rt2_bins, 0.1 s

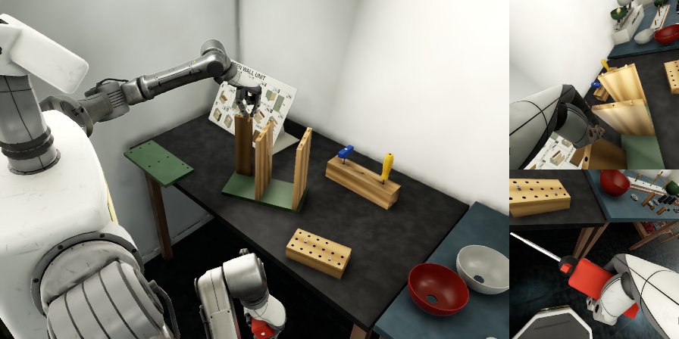R 372 -85 827, -30 25 -92, 76 -52 -39, 0, tips 17 40 129, 24 56 131, 6 49 130, -11 56 129. L 672 477 1066, -1 0 -100, -94 34 0, 0, tips 17 -40 134, 17 -60 136, 7 -47 74, -11 -45 65. Base. Camera 96 -550 1736, 40 68 -61, 87 -50 0

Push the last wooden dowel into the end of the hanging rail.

0 128 128 128 128 128 128 255 128 128 128 128 128 128 128 128 128 128 128 128 128 141 128 129 127 126 255 128 128 128 128 128 128 128 128 128 128 128 128 128 128 128
